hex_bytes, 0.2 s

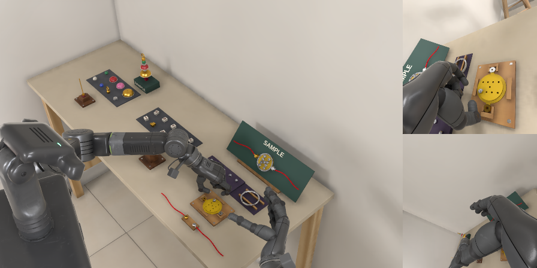R 82 882 707, -63 -17 76, 76 5 64, 96, tips 15 -12 123, 21 106 124, 4 106 125, -13 107 122, -28 104 102. L -5 1203 1013, 8 100 -3, -96 9 28, 19, tips 18 -26 107, 16 -76 112, 7 -43 74, -9 -40 66, -22 -39 59. Camera 1228, -3 68 73, 100 4 0

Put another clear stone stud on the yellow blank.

8008017FC8018008000008008008008008008008008008008008008008008008006977147D67FF808830D8480080080080A8587E2800800800800800800800800800
